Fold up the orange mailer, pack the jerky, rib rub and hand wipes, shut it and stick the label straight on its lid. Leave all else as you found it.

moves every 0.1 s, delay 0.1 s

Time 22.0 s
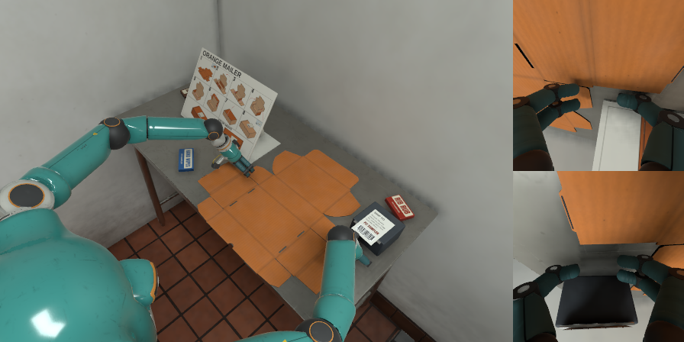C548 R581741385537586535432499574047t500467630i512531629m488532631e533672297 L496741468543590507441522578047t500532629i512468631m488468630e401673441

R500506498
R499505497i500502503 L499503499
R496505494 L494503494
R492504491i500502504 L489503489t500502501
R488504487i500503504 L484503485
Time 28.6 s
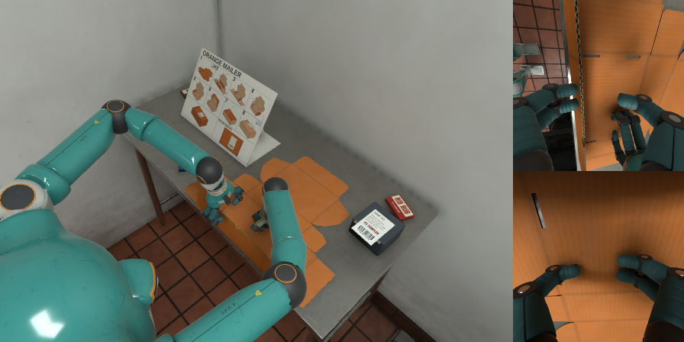C548 R519742399500600501432499573047t500467630i512532631m488531631e520670325 L487729413515598513573481566049t500533629i512467631m488467631e413656437

L514512512498500502500i500505499m500504499
L501501501
Ri500503502m500504502 L492491492500499500500m500505500
L489491485499499501500
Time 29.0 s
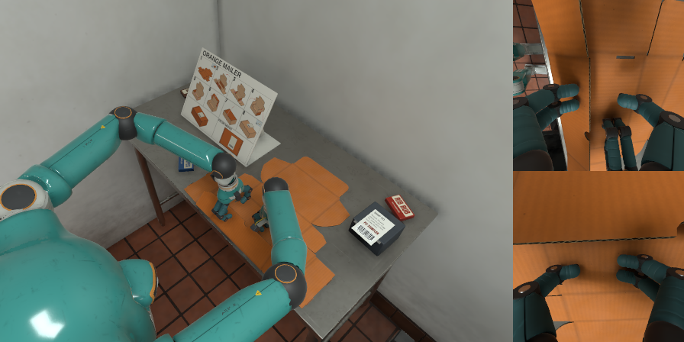C548 R519742399500600501432499573047t500467630i512532631m488531631e520670325 L489731415511599510574485566047t500533629i512469629m488469630e414657437

L490495480498500503500m500502500e501493500
Rm500504502 L492500478496500504500i500501501e505496497
R500512499 L493503477496500505500i500500501m500500501
L493503477496500505500i500499501m500499501
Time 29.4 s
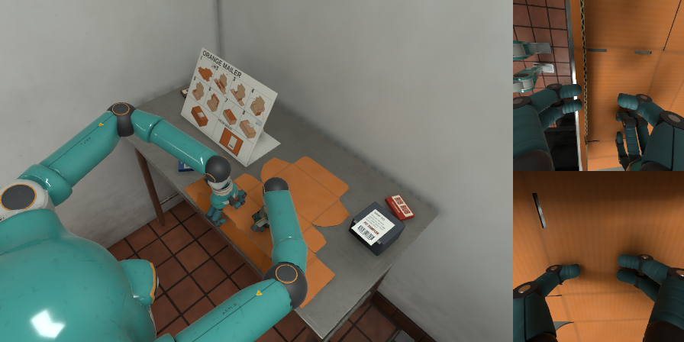C548 R519742398500600501432499573047t500468630i512532630m488532631e520670325 L485729406507600506574491567045t500533629i512471630m488471630e415656436

Rt500499502 L494504478495500505500i500498500m500498500
L496503483496500504500i500498500m500498500
L497503489497500503500i500498500m500498500
hold
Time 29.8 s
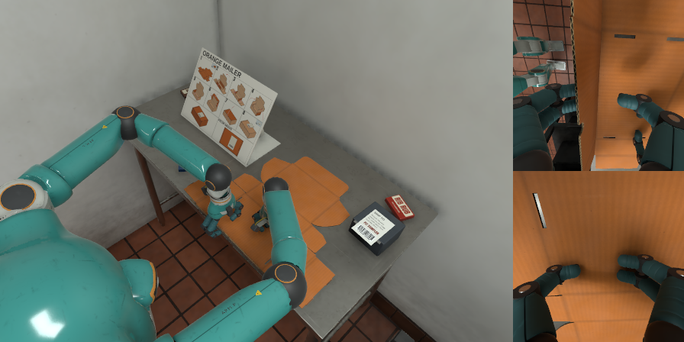C548 R519742398500600501432499573047t500468630i512532630m488532630e520670325 L482730397501600500574499567047t500533629i512469631m488469630e418657435

L500501500
Rt500498502m500505503 L501500501
Rm500505502
hold
Ri500503503
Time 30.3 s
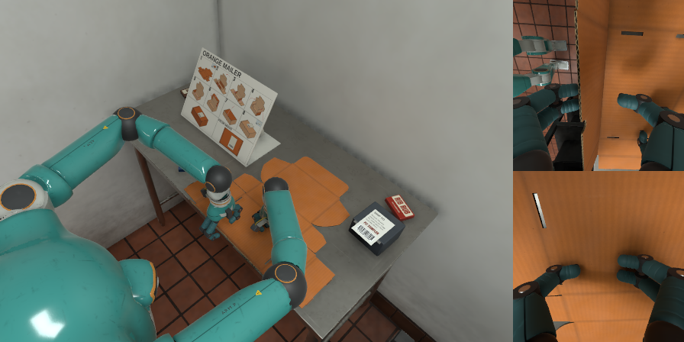C548 R519742399500600501432499573047t500467629i512532630m488532630e520670325 L482730397500600499574500567048t500533629i512469631m488469631e418658435

L502501502
hold
hold
Rt500499502m500505503
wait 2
Lt500495500i500505500m500505500
hold
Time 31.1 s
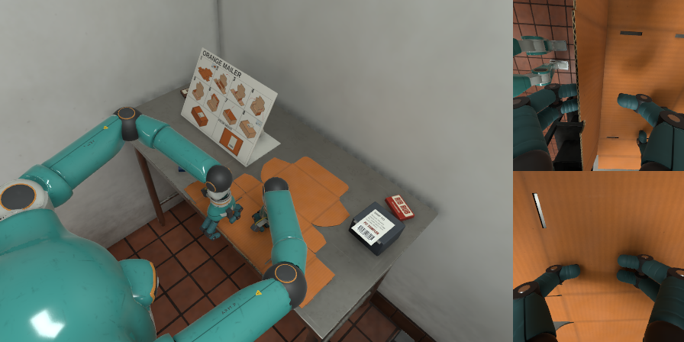C548 R519742399500600501432499573047t500467629i512532630m488532630e520670325 L482730397500600499574500567046t500533629i512469631m488469631e418658434

Rm500506503 Li500505500m500505500
Lt500495500i500505500m500505500
Li500505500m500505500
Rt500500502 Lt500496500i500505500m500505500
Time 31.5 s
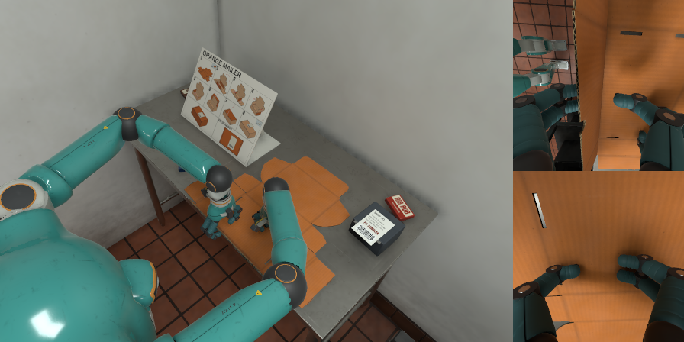C548 R519742399500600501432499573047t500467629i512532630m488532630e520670325 L482730397500600499574500567034t500526629i512475631m488475631e418658434

Li500505500m500505500
Lt500497500i500505500m500505500
Lt500497500i500505500m500505500
Lt500497500i500499500m500501500
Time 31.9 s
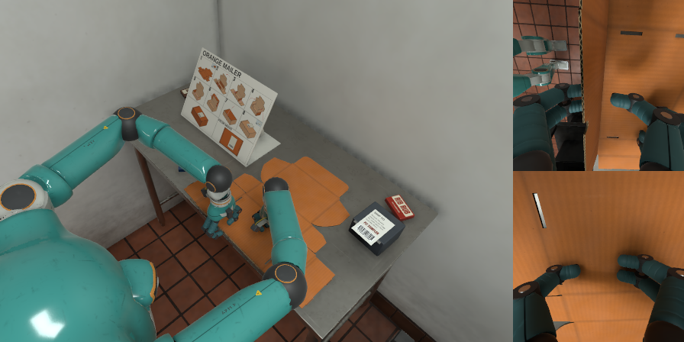C548 R519742398500600501432499573047t500468629i512532630m488532631e520670325 L482730397500600499574500567026t500523629i512480631m488480631e418658434

Lt500496500i500498500m500499500
Lt500496500
Rm500506503 Lt500496500
Lt500496500
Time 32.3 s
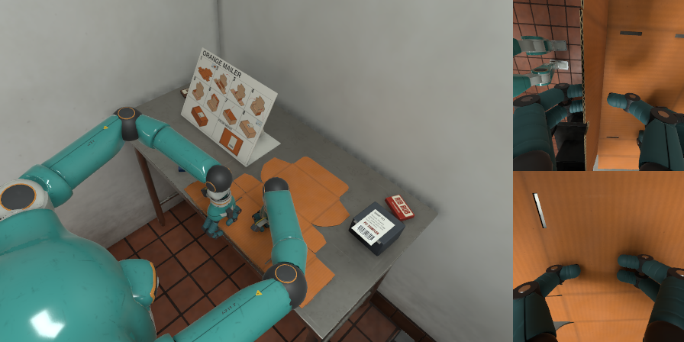C548 R519742398500600501432499573047t500468629i512532630m488532631e520670325 L482730397500600500574500567023t500519629i512479631m488479631e418658434

Lt500496500
hold
Lt500498500
Lt500498500
Rt500500502 Lt500498500
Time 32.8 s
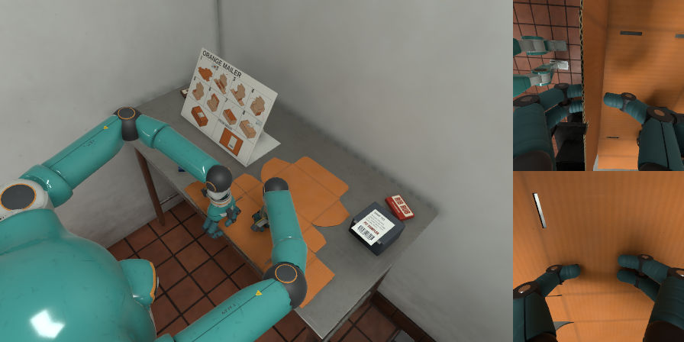C548 R519742398500600501432499573047t500468629i512532630m488532631e520670325 L482730397500600500574500567018t500514629i512478631m488479631e418658434

Lt500498500
Lt500498500
Lt500498500
Rm500507503
Lt500498500
hold
Lt500498500
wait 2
Lt500499500
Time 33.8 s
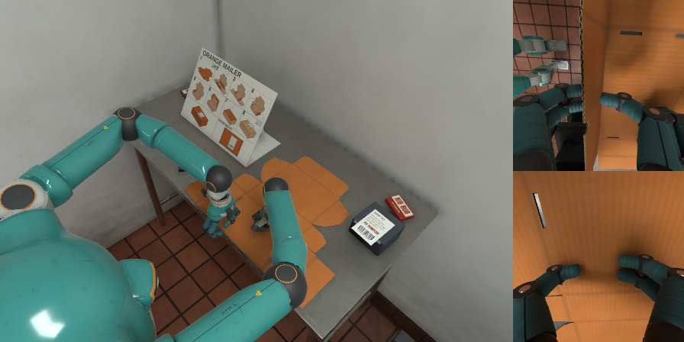C548 R519742398500600501432499573047t500468630i512532631m488532631e520670325 L482730397500600500574500567013t500509629i512478631m488479631e418658434

Lt500499500
Lt500498500
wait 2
Lt500499500
Lt500499500
Lt500498500
hold
Lt500501500
Lt500500498i500504498m500504498
Lt500496495i500508497m500508497
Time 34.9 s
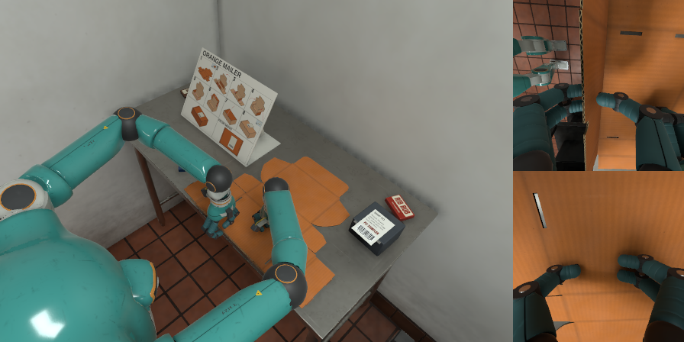C548 R519742398500600501432499573047t500468630i512532631m488532631e520670325 L482730397500600499574500567010t500507629i512479630m488480631e418658434

Rm500506503 Lt500490492i500511495m500512495
Li500510495m500510495
Lt500492496i500508497m500508496
L501501501m500508496
hold
Lt500492495i500509496m500509496
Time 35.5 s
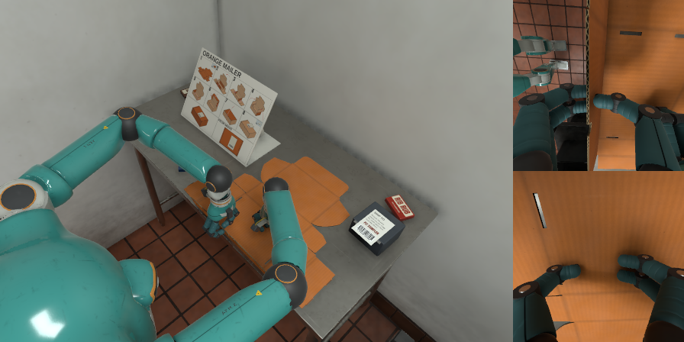C548 R519742398500600501432499573047t500468630i512532631m488532631e520670325 L482730397500600500574500567000t500502626i512485629m488485630e418658434

Lm500510496
Ri500502504
hold
R499508499
R500501499i500502503
R501490499 L497502497
R502477498500500500500m500504501e506484496 L490501490500499500500
R510472495504500503500t500499499i500499499m500498499 L485501484500498500500
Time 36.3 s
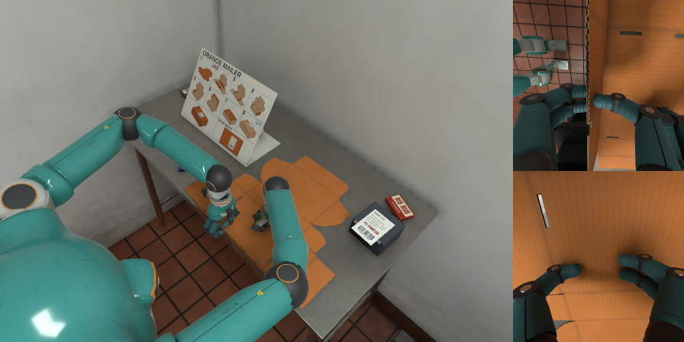C548 R519739398499600500431499573051t500468631i512534634m488537633e522667324 L481730396500600500574500567000t500502626i512485629m488485630e417657435

R521482489507499507500t500499498i500498497m500495497 L484501482500498501500
R528491486509499510500 L487501485500498501500
R531494486511499511500 L490502489t500491494m500510494
R530494486511499511500 L494502494
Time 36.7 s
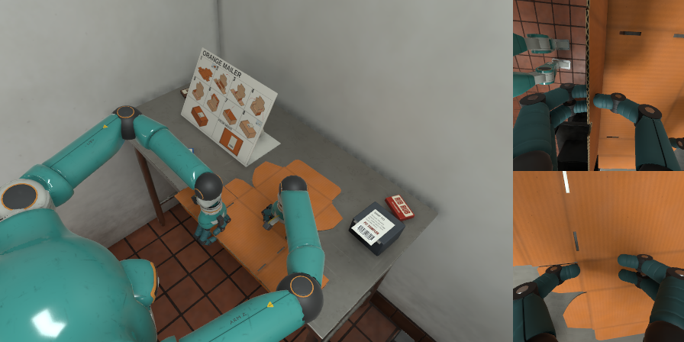C548 R528731394489599512432484571048t500467630i512532631m488533631e529667311 L475730389501600500572499569000t500502626i512485629m488486630e417657435

R530494486511499510500m500499500
R530494486510499510500
R530494486510499511500
R526495488509499510500
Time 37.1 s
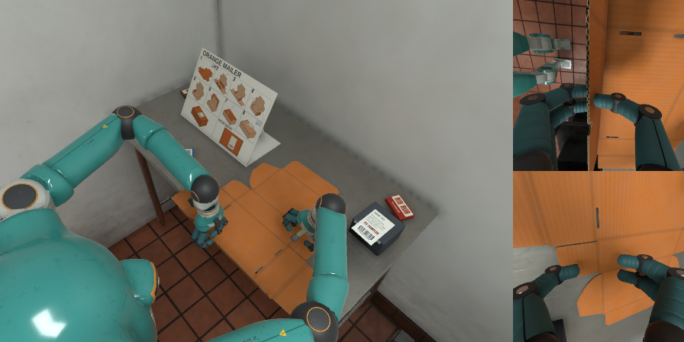C548 R541727389473592527435462566048t500467629i512532631m488532630e533670302 L474730388500600500572500569000t500502626i512485629m488486630e417657435

R519497491507499507500
R511499494505500504500
R504500498
R501501500
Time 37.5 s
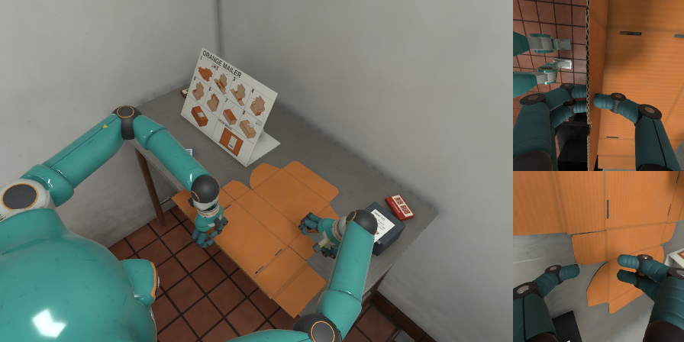C548 R548725385465586536439450561048t500467629i512532631m488532630e533672299 L474730388500600500572500569000t500502626i512485629m488486630e417657435

hold
hold
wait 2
R500502500
hold
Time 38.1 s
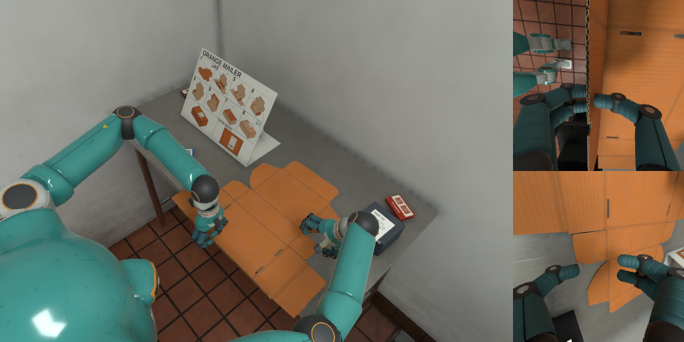C548 R549726385465587536439450561048t500467629i512532631m488532630e533672299 L474730388500600500572500569000t500502626i512485629m488486630e417657435

hold
hold
L501502499500498500500
R500502501 L502502499500497500500e502498498
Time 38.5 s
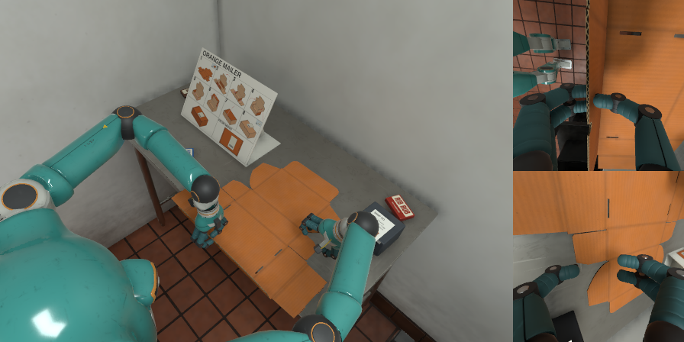C548 R549726385465587535439450561048t500467629i512532631m488532630e533672299 L474730388500600500571500570000t500502626i512485629m488486630e417657435

R500508502 L502504499
R501514503500499500500 L501506500499499501500
R501519503 L500509500
R501517504 L500509500
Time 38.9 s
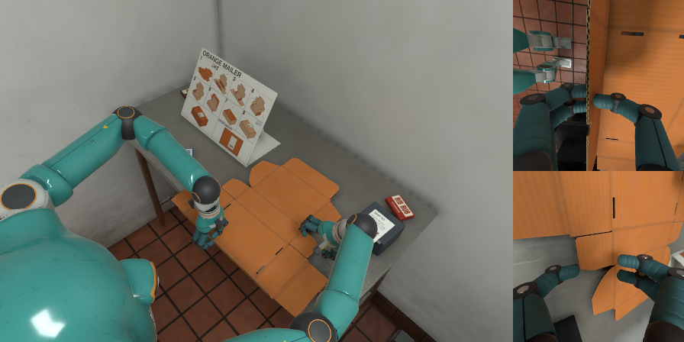C548 R549731386464587535438450560048t500467629i512532631m488532630e531675302 L474732388500600499570501572000t500502625i512485629m488485629e417658435

R500515504499500500500
R498513505 L501503500
R494508508500499500500e498500507
R490503511 L501503500500500500500
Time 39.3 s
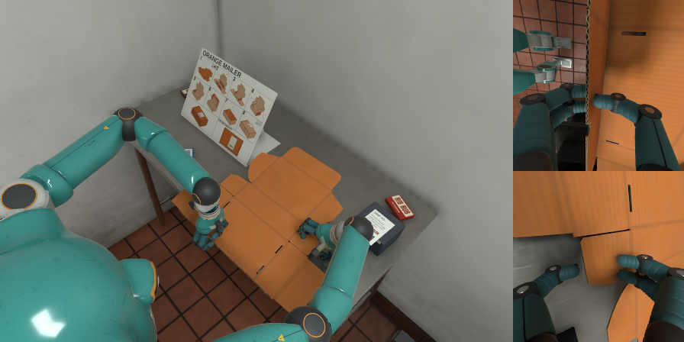C548 R547736389464587534438450560048t500467629i512532631m488532630e530676306 L474732388500600499570501572000t500502625i512485629m488485629e417658435

R488500512
R489500512
R494501507 L501500501t500492496i500510496m500511495
L501498501
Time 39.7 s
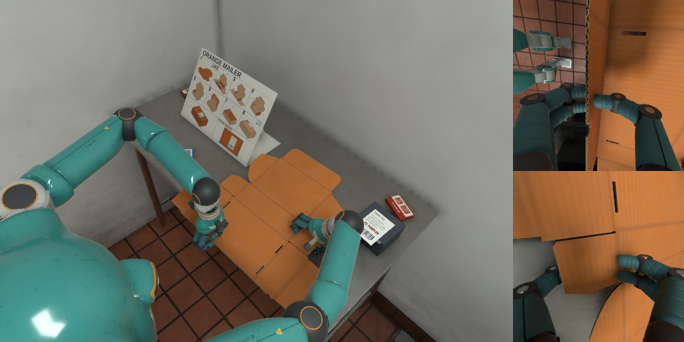C548 R543736393464587534438450560048t500467629i512532631m488532630e529677308 L474732388500600499570500571000t500502625i512485629m488485629e417658435

L501496500
L500495500
hold
Lt500490494i500509495
